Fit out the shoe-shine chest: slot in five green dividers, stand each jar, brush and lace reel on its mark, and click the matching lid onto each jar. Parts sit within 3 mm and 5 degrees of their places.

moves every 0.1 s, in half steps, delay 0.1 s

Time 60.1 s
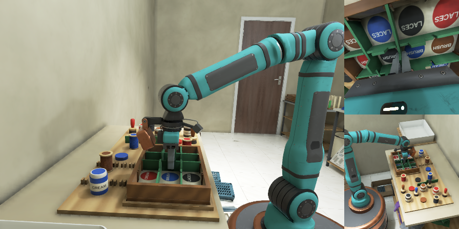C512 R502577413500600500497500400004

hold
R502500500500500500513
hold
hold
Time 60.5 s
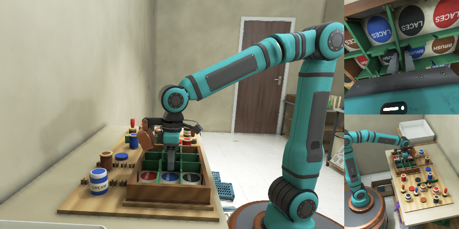C512 R502577413500600500497500400017

hold
hold
R502476502
R502450502
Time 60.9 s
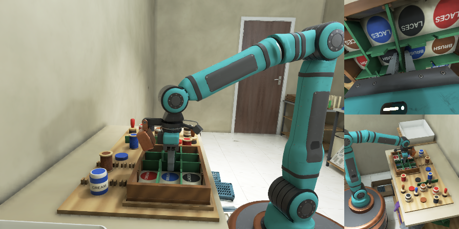C512 R502577413500600500497500400017

R500412504
R498386508
R491382536
R484396571500498500500
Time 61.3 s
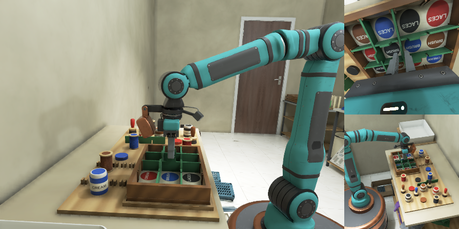C512 R502561415500600500497500400017

R477428607
R472456629
R470480641502498500500
R469490645502498500500
